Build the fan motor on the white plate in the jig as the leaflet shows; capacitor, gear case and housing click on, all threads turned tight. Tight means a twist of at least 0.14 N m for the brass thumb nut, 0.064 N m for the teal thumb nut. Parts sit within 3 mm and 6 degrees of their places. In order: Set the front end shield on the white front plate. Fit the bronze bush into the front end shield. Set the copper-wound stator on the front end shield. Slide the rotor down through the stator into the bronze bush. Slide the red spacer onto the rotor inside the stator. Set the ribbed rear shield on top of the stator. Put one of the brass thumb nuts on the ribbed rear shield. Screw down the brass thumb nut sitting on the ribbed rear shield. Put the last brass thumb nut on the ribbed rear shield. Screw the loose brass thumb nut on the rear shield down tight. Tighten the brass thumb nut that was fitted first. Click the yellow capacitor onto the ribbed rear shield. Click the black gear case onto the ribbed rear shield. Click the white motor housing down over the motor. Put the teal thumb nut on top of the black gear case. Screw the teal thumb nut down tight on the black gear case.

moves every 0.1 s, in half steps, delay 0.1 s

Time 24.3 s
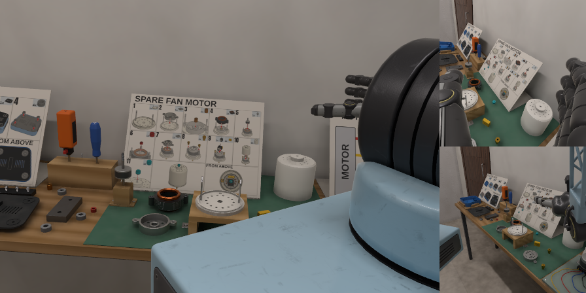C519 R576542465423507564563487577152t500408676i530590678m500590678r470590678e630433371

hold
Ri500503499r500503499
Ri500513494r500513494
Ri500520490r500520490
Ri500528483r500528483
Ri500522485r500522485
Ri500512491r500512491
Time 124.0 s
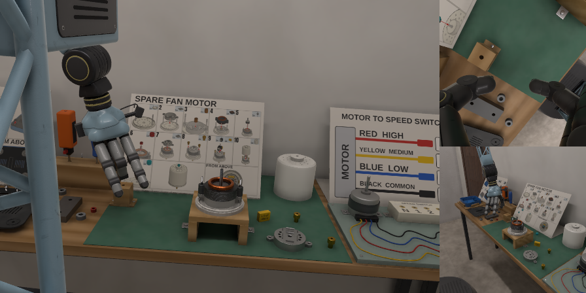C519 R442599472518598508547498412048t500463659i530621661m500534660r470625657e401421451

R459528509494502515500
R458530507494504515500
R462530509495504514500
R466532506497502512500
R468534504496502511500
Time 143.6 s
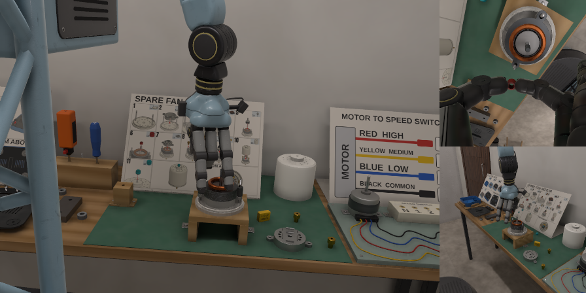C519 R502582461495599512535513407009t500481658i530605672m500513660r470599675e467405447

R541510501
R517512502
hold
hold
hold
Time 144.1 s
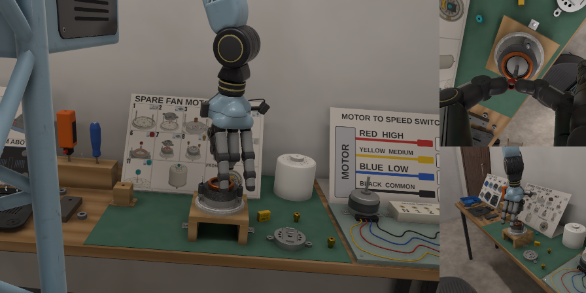C519 R510583462495599513534514407009t500481658i530605672m500513660r470599675e470407448

R502502499
R503506498498500501500
R503510498497500500500
R503510498497500500500
R502510499
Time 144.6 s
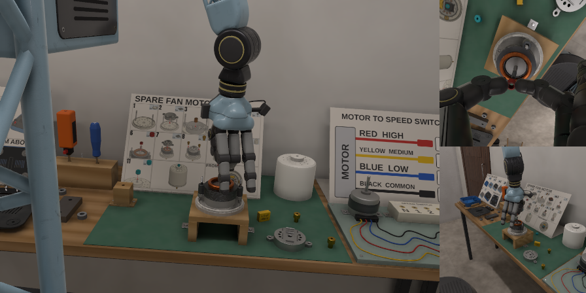C519 R510584461495599512534513407009t500481658i530605672m500513660r470599675e470409449

R502510499
R502508499
R500506500
Rt500503498m500496499r500499500
R499506498
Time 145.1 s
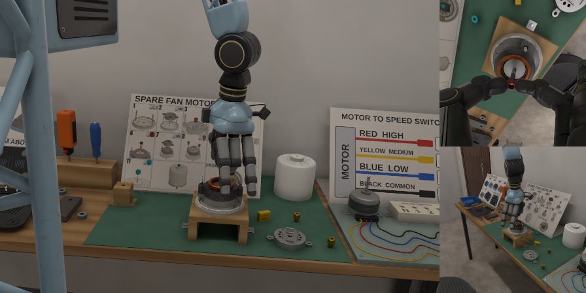C519 R510586461495599511534512407009t500481658i530605672m500513659r470599675e471411449

R500508500r500498500
R500506500t500504498m500495498r500497501
R500506500m500494497
R500508500
R500512500t500503499
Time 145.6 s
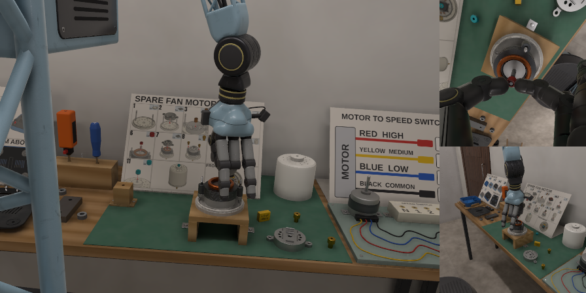C519 R510588461495599511534512407007t500482657i530605672m500512660r470595676e471412450

R500512500
R500512500
R500512500
R500514500
R500514500
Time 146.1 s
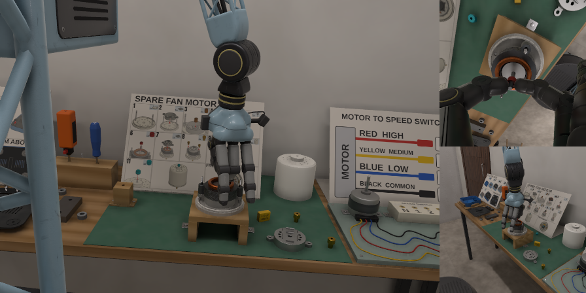C519 R510591461495599511534512407007t500482657i530605672m500512660r470595676e472415451

R500512500
R500512500
R500512500
R500510500
R498506501
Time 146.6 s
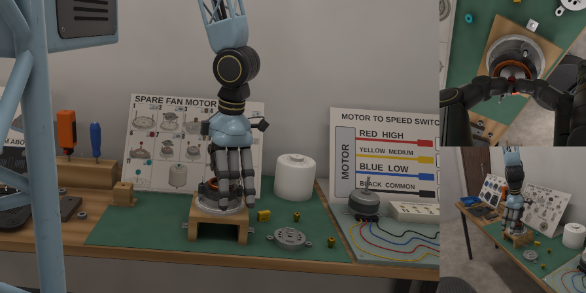C519 R510594461495599511534512407007t500482657i530605672m500512660r470595676e473418452

R498506501
R500506500
R500500500
hold
hold
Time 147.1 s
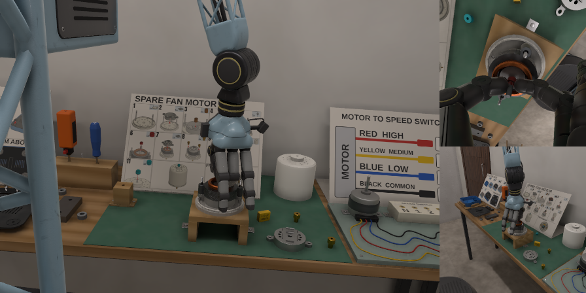C519 R510594461495599511534512407007t500482657i530605672m500512660r470595676e473418452

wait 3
Rm500495497
Rt500501500m500498499
Rt500499500m500501500
hold
Rt500499500m500501500
Rt500498500m500502500
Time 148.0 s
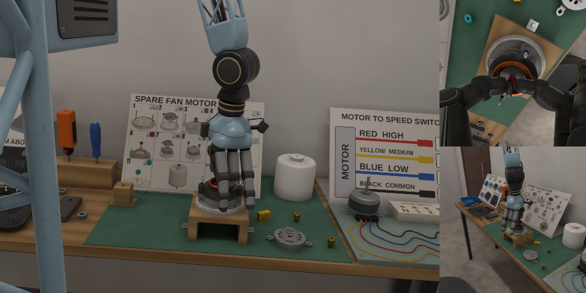C519 R510595461495599511534512407009t500481657i530605672m500513660r470595676e473418452

Rt500497500m500503500
Rt500493500i500505497m500509500r500507497
Rt500491500i500510493m500514500r500516491
Rt500489502i500513490m500519501r500517490
Rt500489501m500521501r500516490
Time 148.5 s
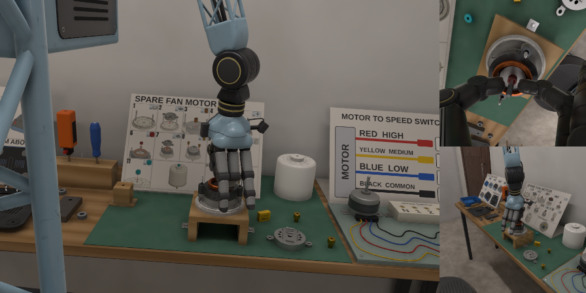C519 R510594461495599511534512407024t500474657i530611668m500521658r470605671e473418452

Rt500488504i500508494m500523502r500513491
Rt500488509m500524508r500511491
Rt500488513m500521513r500508494
Rt500488515i500505496m500506516r500505496
R498506501498500501500t500483513i500505495m500500512
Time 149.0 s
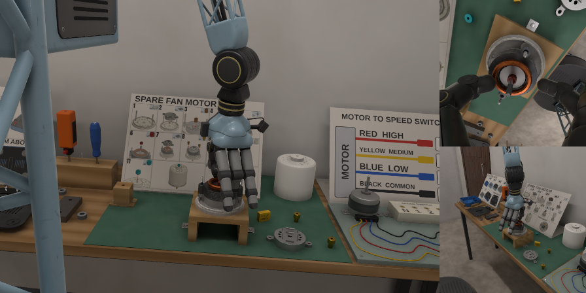C519 R511593461495599512534513407068t500462665i530619662m500553668r470623658e473417451

Rt500478509i500505495m500499507
Rt500474506i500505496m500504503
Rt500482501i500503497m500508501
Rt500488499i500505496m500510500
R500496497m500509500
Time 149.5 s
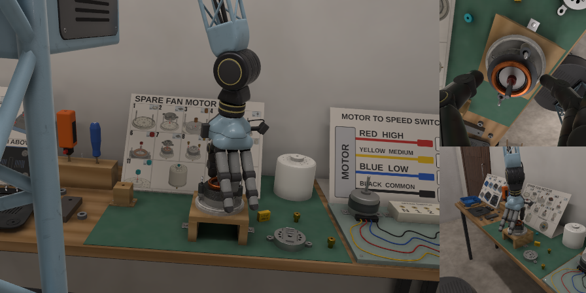C519 R510595461494599511534512407098t500437676i530622659m500558678r470625657e473418452

Rt500497500
hold
hold
hold
hold
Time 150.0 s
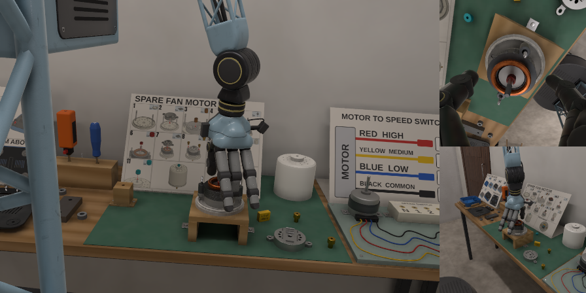C519 R510595461494599511534512407109t500432676i530625657m500565678r470625657e473418452

hold
hold
hold
R500490500
R500478500
R500466500
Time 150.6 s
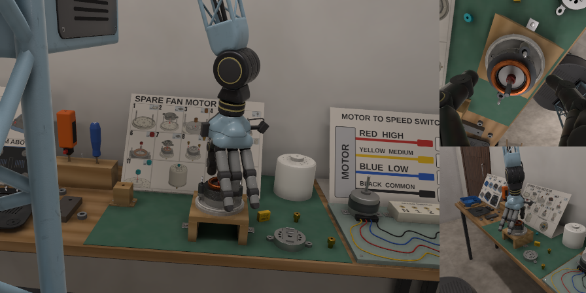C519 R510593461494599511534512407109t500432676i530625657m500565678r470625657e473416451

R500460500
R506456498500500497500
R512454496
R525468490501500492500
R541488488502500486500
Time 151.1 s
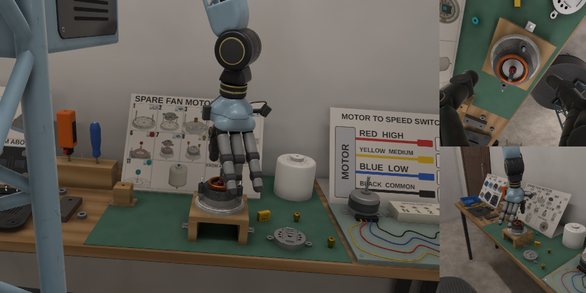C519 R512582460496599511534512407109t500432676i530625657m500565678r470625657e470407447

R549504485504500482500
R546508485504500482500
R542510483503502480500
R538512484503502480500e437546539
R535514486504502479500e406568552
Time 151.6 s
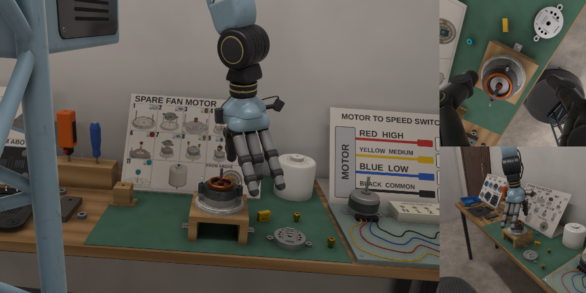C519 R524583456512598514535509407109t500432676i530625657m500565678r470625657e467412451

R535514490504500479500e393582555
R535514490503500478500e389594550
R534514489504502476500e389604543
R531516488506502478500e394614536
R531518488506502478500e398624528
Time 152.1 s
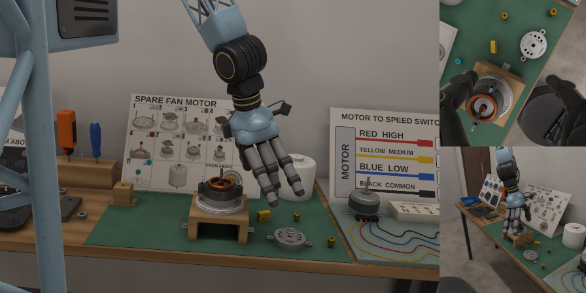C519 R534587453529594517536506407109t500432676i530625657m500565678r470625657e442435462

R531520491504502479500e399628520
R531520491504502479500e402634510
R528522491504500476500e407638501
R528524491506500478500e427628493
R528528491506502478500
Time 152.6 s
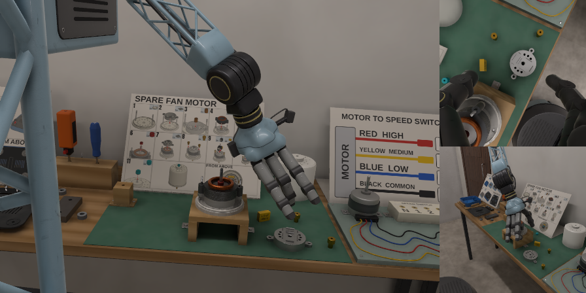C519 R542593451545587520536503407109t500432676i530625657m500565678r470625657e421466464

R530532490504502479500
R527536489504502479500
R524540489506502478500
R520544493505502481500e448620462
R515544493505502484500
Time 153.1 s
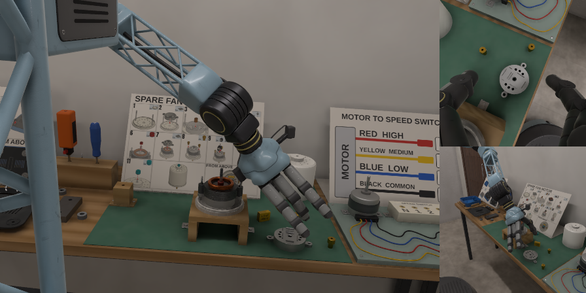C519 R550602448560577522534501406109t500432676i530625657m500565678r470625657e410494458

R509542495503500488500
R505538496503500490500
R500530500
R500524500500500497500
R500514500
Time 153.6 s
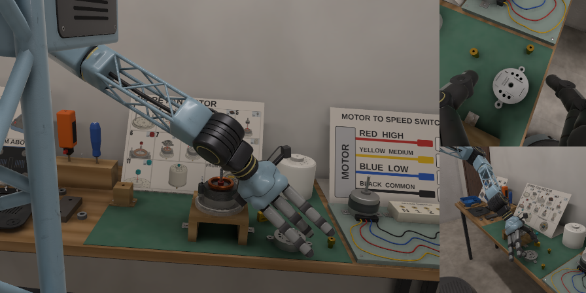C519 R551611448566571524534500406109t500432676i530625657m500565678r470625657e405509452

hold
hold
R499500498
Rt500505500
R500510500t500508500m500496500e508496504
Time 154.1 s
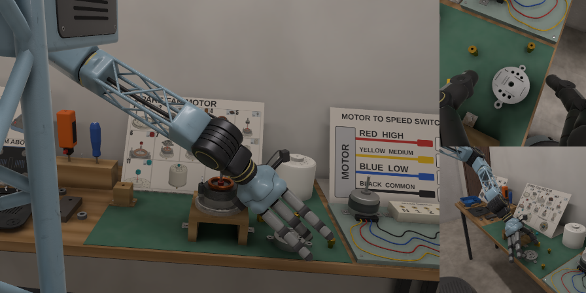C519 R551612448566571524534500406108t500433676i530625657m500565678r470625657e405510452

R500522500502502499500t500507500e511500504
R500530500t500503500m500496500e514502505
R500530500500502500500m500496500e511506501
R500528500500502500500m500496500e510508500
R500528500t500502500m500496500e512510499
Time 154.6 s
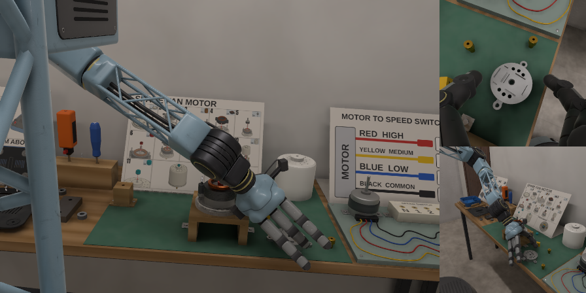C519 R551619448567571523532500405097t500439676i530625657m500559678r470625657e408511452

R500522500t500501500e512502503
R500514500t500510500i500496503m500483499r500498502e514496505
Rt500501500i500499500m500499500r500500499e509492505
Ri500501499
Rt500498500r500502498
